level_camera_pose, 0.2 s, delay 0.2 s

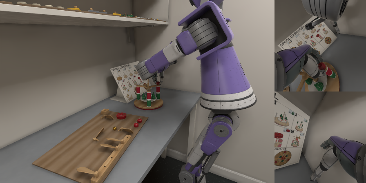R 185 329 1429, -5 91 42, -12 -42 90, 96, tips 15 -12 123, 21 106 124, 4 106 125, -13 107 122. L 146 342 1177, 0 100 4, 62 3 -78, 30, tips 15 -24 124, 24 -69 125, 6 -69 125, -10 -40 65. Base. Camera 501, -1 33 94, 100 4 0
R546582607495591542488458590096t500500500i500500500m500500500r500500500 L536586544500600504562503422030t500500500i500500500m500500500r500500500 B500500500

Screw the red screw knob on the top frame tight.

L537586544499600504561503421024t500496500i500505500m500505500r500499500
